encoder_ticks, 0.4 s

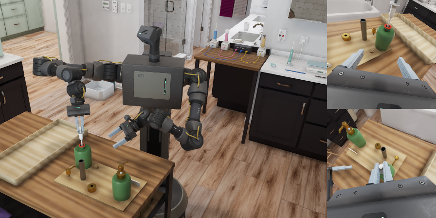R joints 116 65 -101 135 -63 -15 -42, 510 -306 232, 62 25 -75, 37 -93 0, 11. L joints 48 2 -55 116 -63 -52 -93, 445 -160 137, 39 -77 -50, -89 -45 0, 97. Torso joints 739. Base. Camera 1793 207 1078, -88 -7 -48, -10 99 4
3363,2789,902,3589,1326,1877,1565,11,2592,2076,1423,3370,1326,1452,989,97,739,0,0,2048

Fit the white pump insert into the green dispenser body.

3276,2801,870,3587,1398,1789,1504,7,2592,2076,1423,3370,1325,1452,990,97,738,0,0,2048
